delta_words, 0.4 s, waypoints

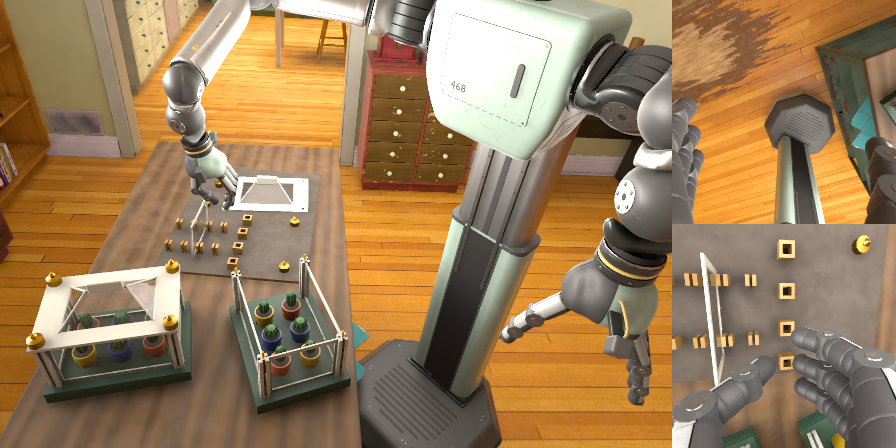R -233 669 937, 19 97 16, 98 -19 1, 13, tips 0 -16 145, 23 15 147, 0 15 147, -23 15 147. L 321 469 365, 1 100 0, -91 0 41, 126, tips 0 76 145, 23 -74 147, 0 -74 147, -23 -74 147. Base. Camera 847, 4 61 79, 100 -6 0

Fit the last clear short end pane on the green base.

R left 63 down 33 away 56 tipaway 1 cw 5 open 1t500500500i500500500m500500500r500500500 L right 0 B500500500
